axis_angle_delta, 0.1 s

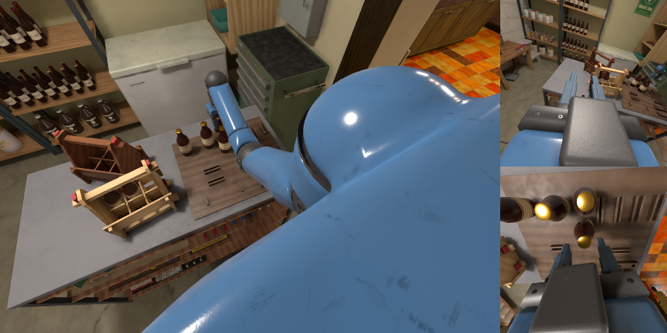R 626 -434 205, 9 -3 -100, -24 -97 0, 51. L 270 403 445, 96 -24 -13, -24 -97 5, 26. Base. Camera 78 -50 878, 37 -39 -84, -72 -69 0

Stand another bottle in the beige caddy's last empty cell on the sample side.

right position: -0.1 -0.1 -0.7
base: 0.0 0.0 0.0
